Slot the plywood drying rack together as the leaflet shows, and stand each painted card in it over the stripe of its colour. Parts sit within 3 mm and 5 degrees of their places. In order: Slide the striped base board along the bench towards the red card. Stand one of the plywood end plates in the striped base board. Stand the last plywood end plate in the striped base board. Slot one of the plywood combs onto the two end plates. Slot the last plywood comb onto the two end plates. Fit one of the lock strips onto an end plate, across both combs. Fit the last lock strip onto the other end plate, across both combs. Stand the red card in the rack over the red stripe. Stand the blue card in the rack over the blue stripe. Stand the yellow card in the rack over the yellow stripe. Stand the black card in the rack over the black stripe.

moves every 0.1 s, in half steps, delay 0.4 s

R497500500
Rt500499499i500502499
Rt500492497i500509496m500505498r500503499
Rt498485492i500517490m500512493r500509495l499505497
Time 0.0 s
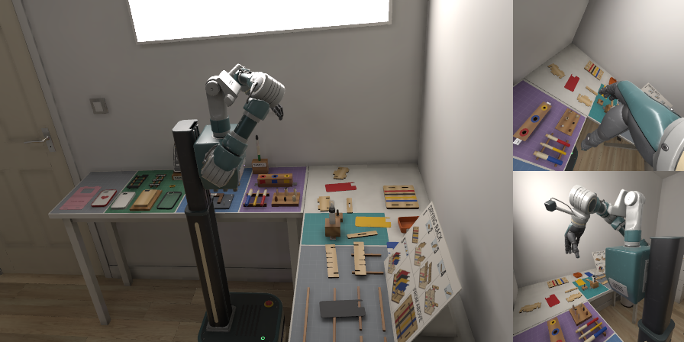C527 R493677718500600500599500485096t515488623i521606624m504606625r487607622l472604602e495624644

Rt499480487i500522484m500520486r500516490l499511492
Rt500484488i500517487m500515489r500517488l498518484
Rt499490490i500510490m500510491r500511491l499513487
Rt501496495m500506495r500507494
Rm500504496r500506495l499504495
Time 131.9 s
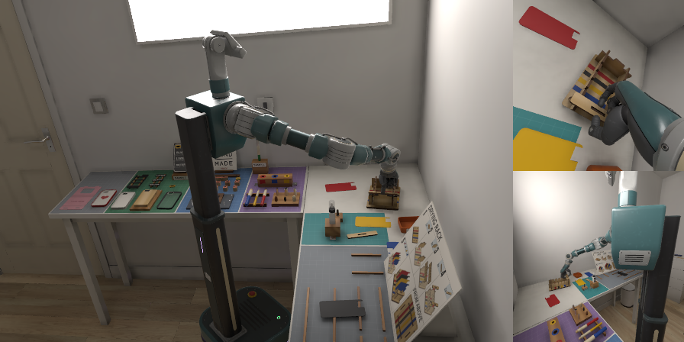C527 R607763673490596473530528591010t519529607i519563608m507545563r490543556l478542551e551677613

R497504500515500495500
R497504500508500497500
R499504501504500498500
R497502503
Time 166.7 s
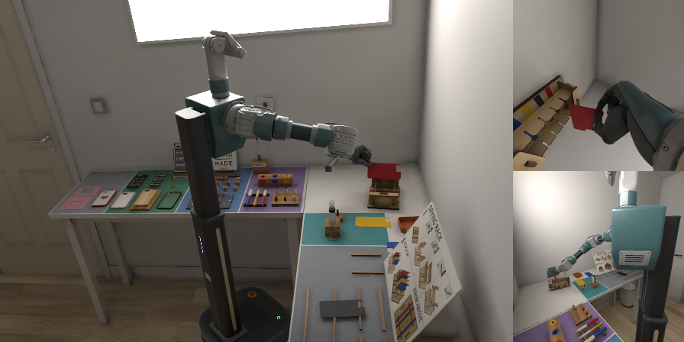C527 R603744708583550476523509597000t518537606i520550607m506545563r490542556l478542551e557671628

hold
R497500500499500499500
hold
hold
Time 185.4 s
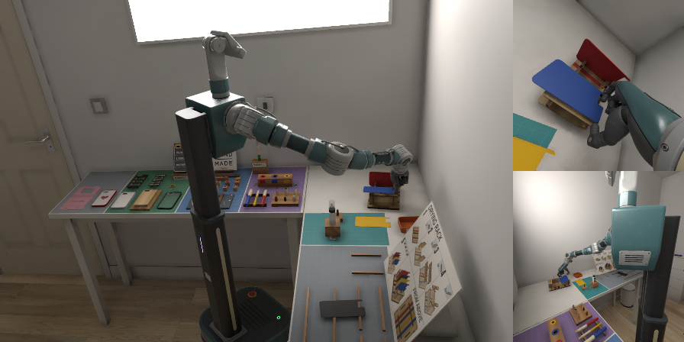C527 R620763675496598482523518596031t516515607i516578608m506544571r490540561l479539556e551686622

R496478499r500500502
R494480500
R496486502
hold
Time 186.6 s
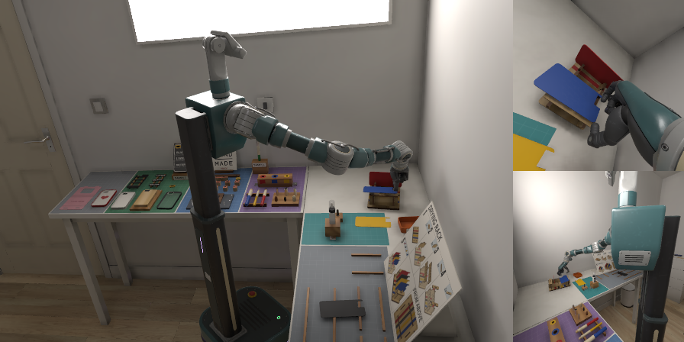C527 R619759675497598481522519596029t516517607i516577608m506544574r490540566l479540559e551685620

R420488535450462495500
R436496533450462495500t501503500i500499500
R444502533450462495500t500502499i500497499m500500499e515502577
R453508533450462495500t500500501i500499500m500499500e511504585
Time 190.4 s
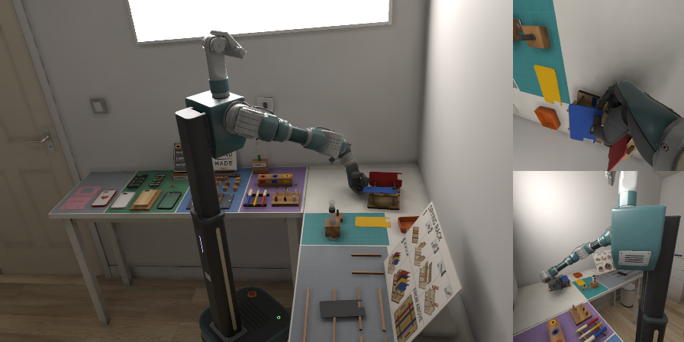C527 R595765692566520428474597504004t517532607i518559608m506543575r490540566l479540559e549690663

Rt500503500i500498499
Rt500499499
Rt501504497i501494496m500500498r500500499l500500499
Rt501509494i502489493m500500497r500500497l500500497
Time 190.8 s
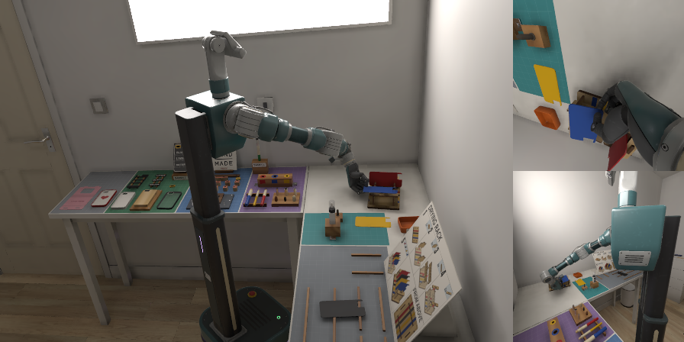C527 R595765693566520428474597504000t518536607i519552609m506543575r490540566l479540559e549690663

Rt502513492i503487491m500500497
Rm500500497r500500497
Rt501514492i502487491m500500497r500500497l501501498
R497498500499500499500m500500497l501501498
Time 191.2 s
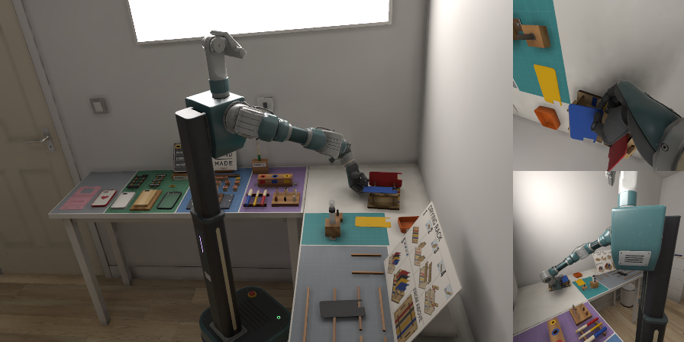C527 R595765693566520428474597504000t518536606i519551608m506543574r490540565l479540559e549690663

R497492500494498486500m500500497r500500497l501501498
R496482499489496473500m500500497l500500498
R490466499489496471500t502514492m500500497r500501497l500500498
R486452500492496473500
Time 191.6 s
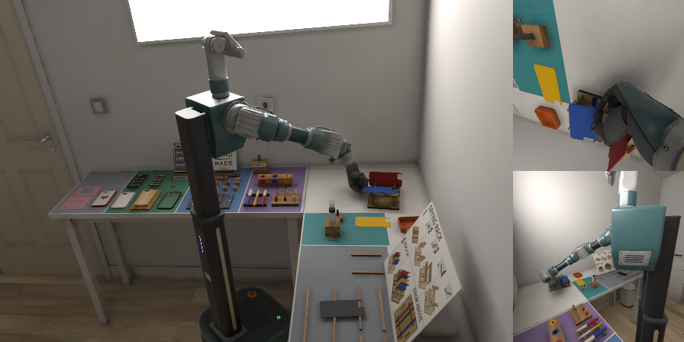C527 R595765693566520428475597504000t518537606i520550608m507544570r490540561l479540556e549690663

R484444502502498483500m500500497r500501498l500501498
R484444499515500490500e524464465
R491450497535502489500
R498462493552500486500m500501499r500501499
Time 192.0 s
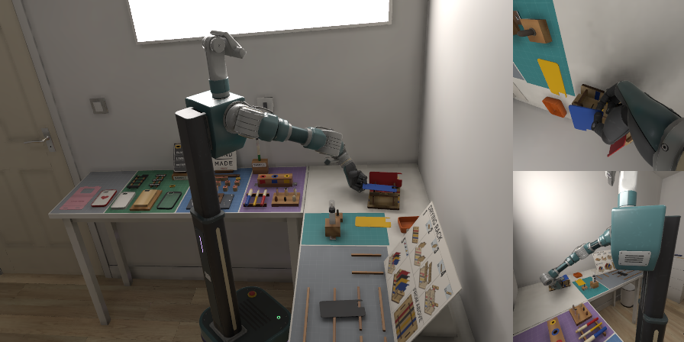C527 R594759693570504429491600497000t518537606i520550607m507544566r490541558l479541553e549690664

R505470491562500484500
R507470490564500481500
R505470491564500481500
R504472493564500481500
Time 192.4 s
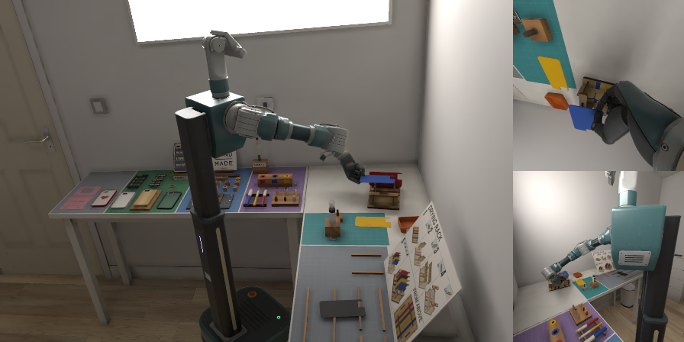C527 R592750693571509430500599514000t518537606i520550607m507544564r490541557l478541551e554683656

R505472491566500482500
R505472489566500482500
R504474487564500481500
R505474489564500481500
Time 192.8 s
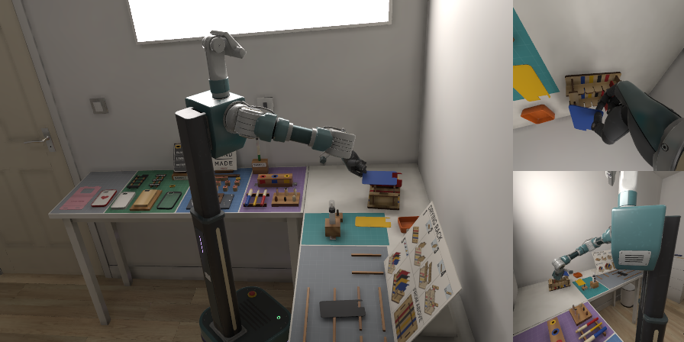C527 R594745691574531440512582556000t518537606i520550607m507545563r490542556l478542551e556678635

R505476489566500479500e469488419
R505476489564500481500
R504484490560498482500
R504494490553500484500
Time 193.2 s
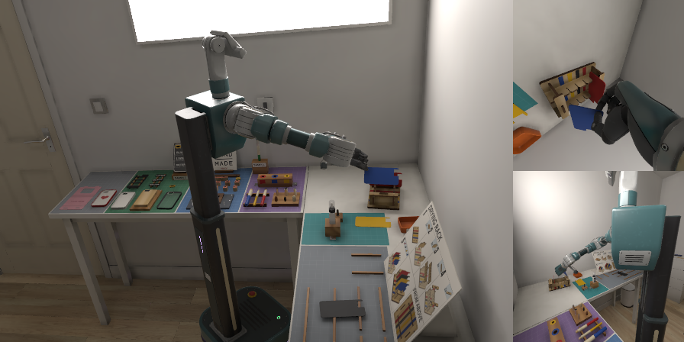C527 R596740689578545458520546587000t518537606i520550607m507545563r490542556l478542551e552676615

R501520493536500490500
R500540497520500494500
R500544500
R499534501
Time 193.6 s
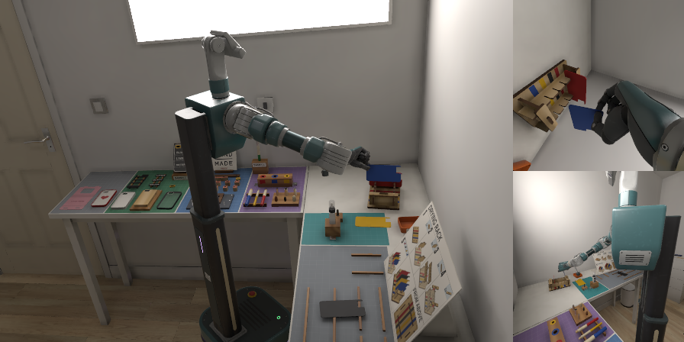C527 R597736688584549479523501597000t518537606i520550607m507545563r490542556l478542551e546675601

hold
R497504500
hold
hold
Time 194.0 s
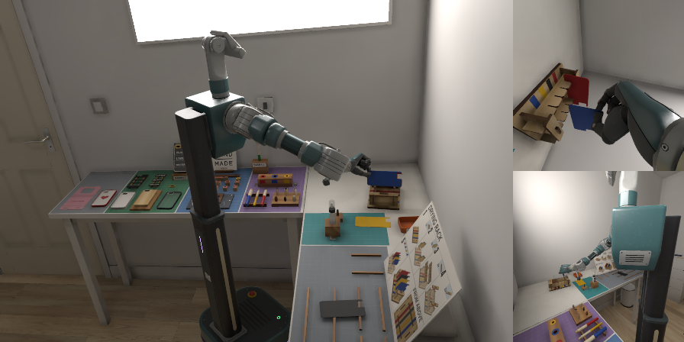C527 R598744688586549486523488597000t518537606i520550607m507545563r490542556l478542551e543679599

Ri502488492r499501499
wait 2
R497502500
R497508500501500499500
R499516501503500500500
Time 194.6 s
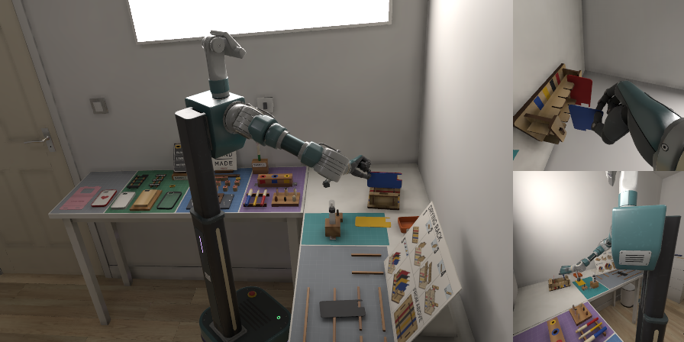C527 R598745688586548486523488597000t518537606i520550607m507545563r490542556l478542551e543681600

R499520501
R499520501
R497516500
R497514500
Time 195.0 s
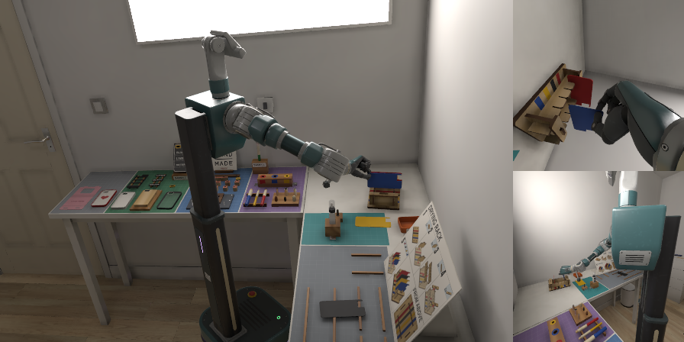C527 R598746688586548486523487597000t518537606i520550608m507545563r490543556l478542551e543681600

R497516500
R497518500
R497518500
R497514500
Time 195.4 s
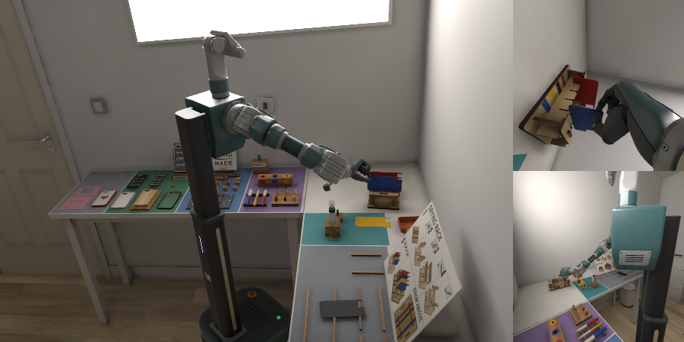C527 R598750688586549486523487596000t518537606i520550608m507545563r490543556l478542551e543683601

R499508501
R499504501
hold
hold
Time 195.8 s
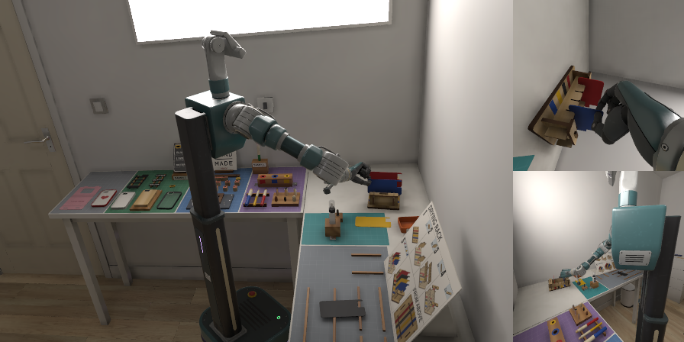C527 R598754688586549486523487596000t518537606i520550608m507545563r490543556l478542551e543685602

hold
hold
hold
hold
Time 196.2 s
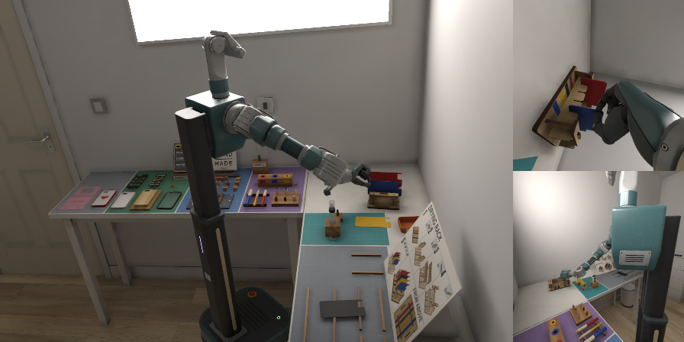C527 R598755688586549486523487596000t518537606i520550608m507545563r490543556l478542551e543686603

R494498500t503515491i502489492
R493498502
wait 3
Rt502508496i501494497
Rt499500500i500499500
Rt500499500i500501500
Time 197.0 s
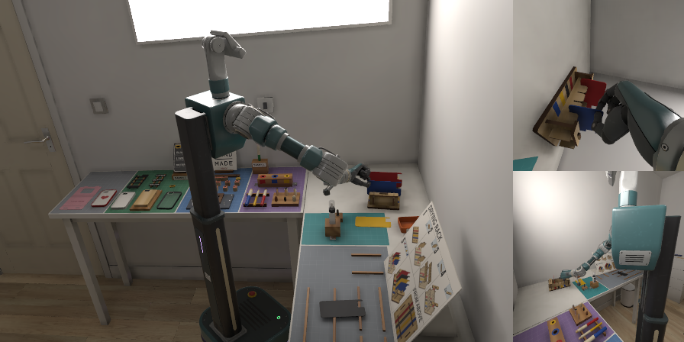C527 R598755688586549486523487596000t518537606i520550608m507545563r490543556l478542551e542686603

Rt500498500i500502500
Rt500498499i499502500
Rt500497500i499503500
Rt500493500i498510500m500499504r500499504l500499502
Rt500495501m500499507l501498505
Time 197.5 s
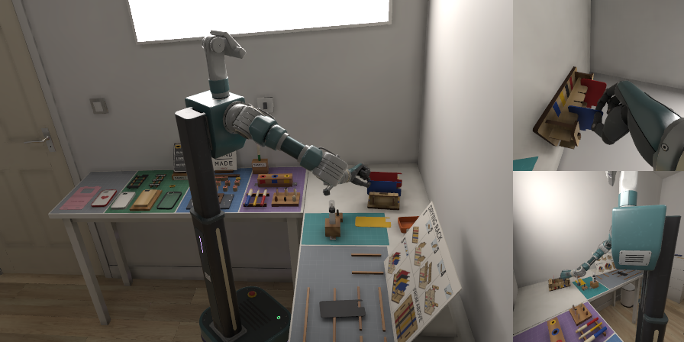C527 R598755688586549486523487596000t517536607i520551608m507545563r490543556l478542551e542686603

Rt500499500m500498507r500498507l500499504
Rt500502500m500500506
R492496500m500500505r500500503l500500502e504494501
R482490502t500501500r500500502
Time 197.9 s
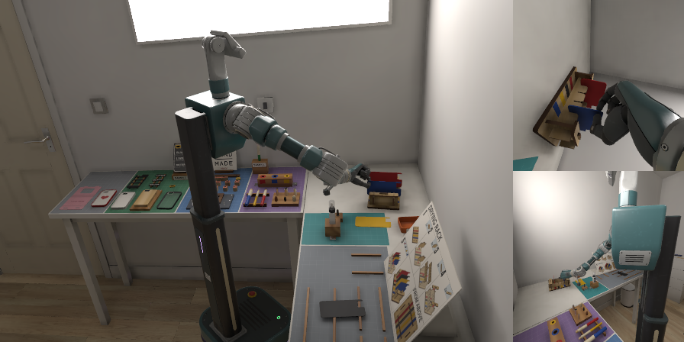C527 R598755688586549486523487596005t518531606i519557608m507544565r490542558l478541552e542686603

R475484504r500500502
R472484504r500500502l501500502
R477488501r500500502
hold
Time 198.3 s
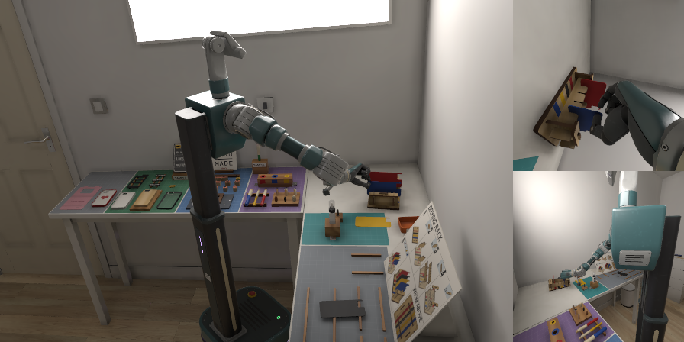C527 R597755688586549486523487596006t518532606i518562608m507543573r490541563l478540556e543686603

Rl500499501
R499498501
hold
R496498502
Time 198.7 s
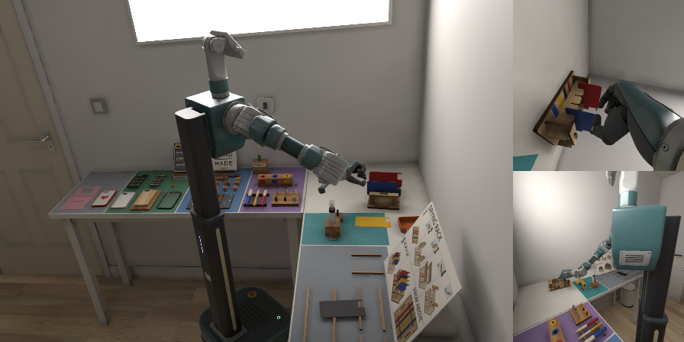C527 R592752688586549486523487596005t518532606i518562608m507543574r490541566l479540558e543685602

hold
R496498502
R496498502
hold
hold
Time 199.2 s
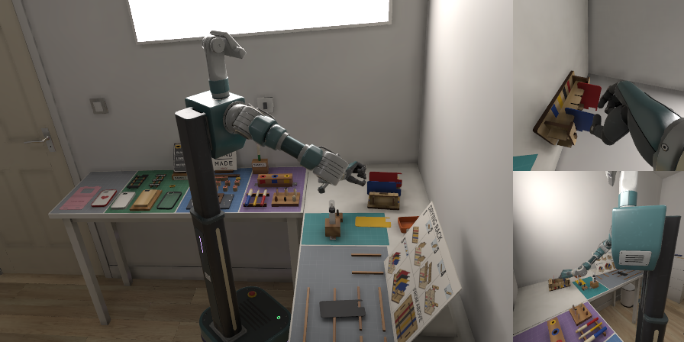C527 R592752689586549486523487596005t518532606i518562608m507543574r490540566l478539559e543685602

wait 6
R500498500
hold
hold
hold
R496482499503502500500t500497500i500503500
R497466494506510500500t499492500i499508499
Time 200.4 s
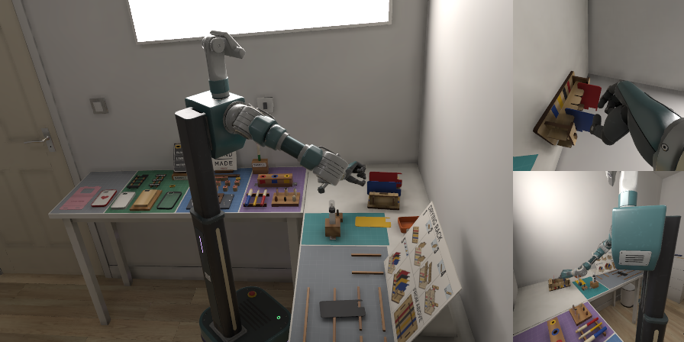C527 R592752689586549486523487596005t518532606i518562608m507543574r490540566l478539559e543685602

R501464484517528499500t499488501i498513500
R506472476530544500500t497487501i498514500
R507480469537556502500t499490501
R509480467540560502500t499495500
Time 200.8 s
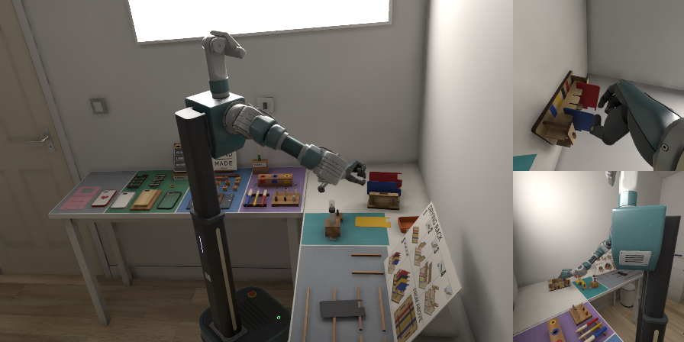C527 R592750688586549486524485596008t518531606i518563608m507543574r490540566l478539559e543685602

R507482466540560504500e499522521
R509482464541560506500e502518521
R510484466540560507500e502518521
R512486464537562507500e499520521
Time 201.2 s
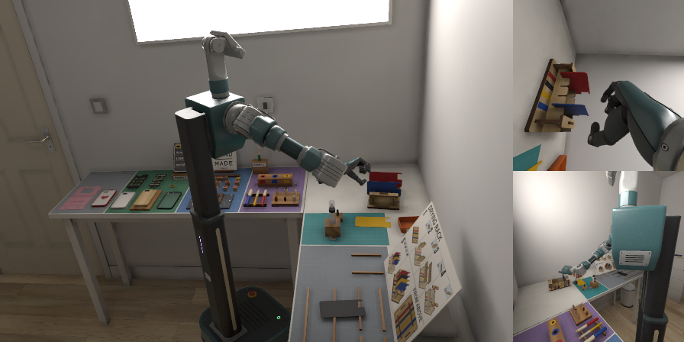C527 R594745682578554470553467579029t516516608i516578608m507543574r490540566l478539559e542687602

R510488463536562509500e499518521
R510492463536562509500e499516518
R510494463536562509500
R511494461533562509500
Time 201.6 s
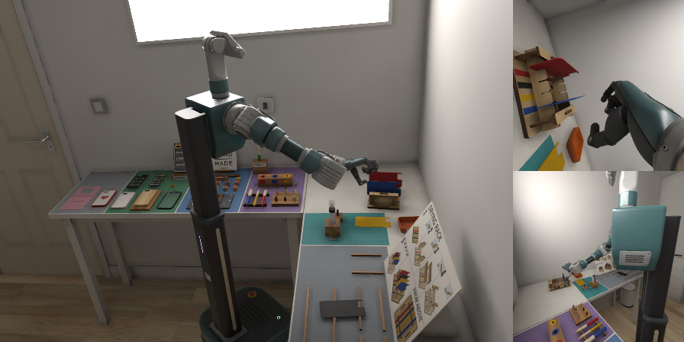C527 R596742675560568458580453538030t515516607i516579608m507543574r490540566l478539559e542692606

R511494461531560507500
R511496461531560507500
R510502460529562508500
R510508460529562508500e502508518
